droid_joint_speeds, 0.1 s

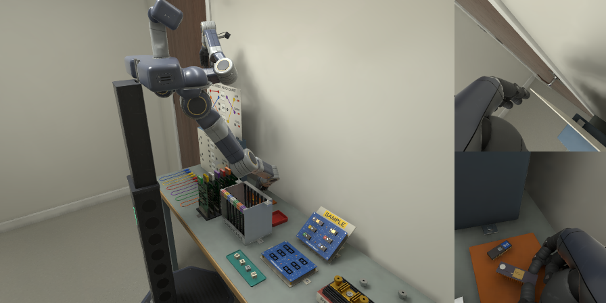R joints 13 34 -71 34 98 -41 -58, 448 12 18, -32 25 -91, 60 80 1, 4, tips 18 33 106, 18 60 108, 6 44 64, -10 43 57, -21 41 52. L joints -33 104 47 98 -112 -92 -3, 391 382 645, 0 0 -100, -25 -97 0, 96, tips 15 12 123, 21 -106 124, 4 -106 125, -13 -107 122, -28 -104 102. Torso joints 774. Base. Camera -238 -1166 846, 38 84 -39, 90 -43 -5

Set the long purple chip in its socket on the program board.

[0.29, 0.00, -0.17, 0.34, -0.24, -0.05, 0.29, 1.00, 0.000, 0.000, 0.000, 0.000, 0.000, 0.000, 0.000, 0.000, 0.000, 0.000, 0.000, 0.000, 0.000, 0.000, 0.000, 0.00, 0.00, -0.01, 0.01, 0.00, 0.00, 0.00, 0.00, 0.000, 0.000, 0.000, 0.000, 0.000, 0.000, 0.000, 0.000, 0.000, 0.000, 0.000, 0.000, 0.000, 0.000, 0.000, 0.000, 0.000, 0.000, 0.00]
